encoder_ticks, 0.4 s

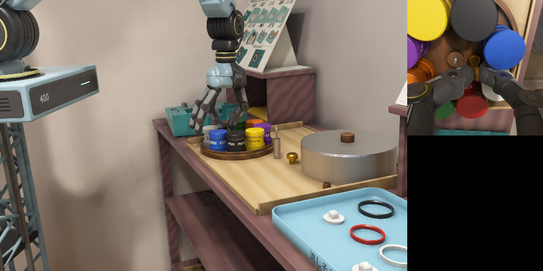R joints -9 42 33 117 -39 34 -136, 512 333 97, -5 -1 -100, -90 -43 5, 2, tips 0 -13 175, 30 94 176, 0 12 177, -30 95 176. Torso joints 561. Camera 700 -925 402, -20 95 -26, 98 18 -7
1940,2531,2420,3382,1609,2437,495,2,0,-13,175,30,94,176,0,12,177,-30,95,176,561

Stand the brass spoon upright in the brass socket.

1940,2531,2420,3382,1609,2437,495,6,0,-16,176,30,94,176,0,14,178,-30,95,176,561
